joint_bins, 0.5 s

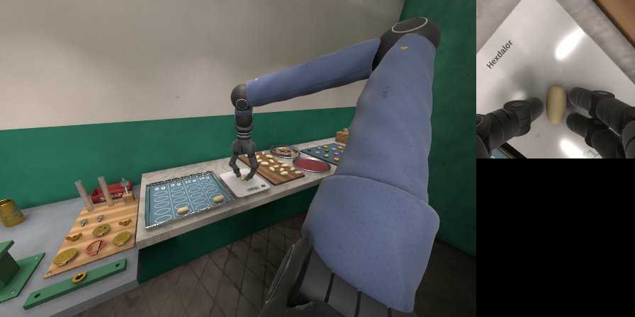R joints 13 129 -16 120 -69 32 -75, 456 -654 47, 0 0 -100, -98 -20 0, 25, tips 0 -24 177, 15 23 179, -15 23 179. Torso joints 373. Base. Head -56 22. Camera 104 -84 406, 51 -77 -38, -83 -56 0

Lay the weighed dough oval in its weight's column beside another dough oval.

128 128 128 128 128 127 128 27 128 130 127 128 124 127 128 125 127 128 128 128 128 128 128
